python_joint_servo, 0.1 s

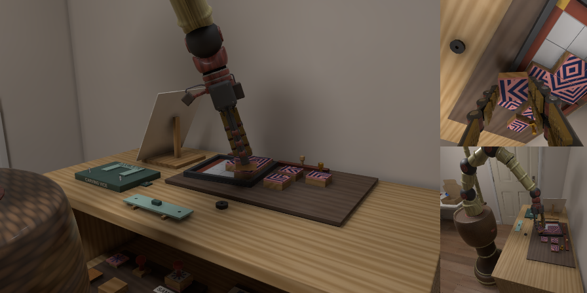R joints -12 22 31 90 -31 30 84, 653 66 95, 22 -21 -95, 71 71 1, 49. Torso joints 281. Base. Camera 14 -480 319, 70 68 -24, 69 -72 -1
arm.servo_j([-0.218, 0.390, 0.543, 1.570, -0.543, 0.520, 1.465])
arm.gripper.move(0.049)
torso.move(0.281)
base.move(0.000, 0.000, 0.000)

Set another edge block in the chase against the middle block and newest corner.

arm.servo_j([-0.269, 0.430, 0.537, 1.504, -0.523, 0.614, 1.637])
arm.gripper.move(0.043)
